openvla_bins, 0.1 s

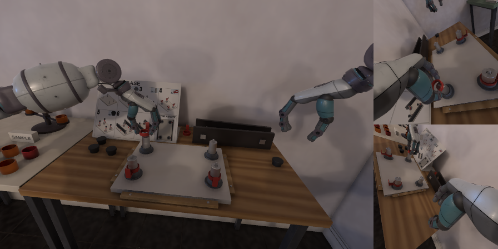R 349 18 516, -6 90 42, -58 -37 72, 52, tips 22 22 153, 34 94 154, 9 95 154. L -173 22 686, -5 90 42, -99 2 -17, 33, tips 21 -29 153, 34 -83 154, 8 -83 154. Camera 436, 5 -90 -43

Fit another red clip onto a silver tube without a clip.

128 128 128 128 128 128 111 128 128 128 128 128 128 128 128 128 129 129 126 128 128 128 39 128 128 128 128 128 128 128 128 128
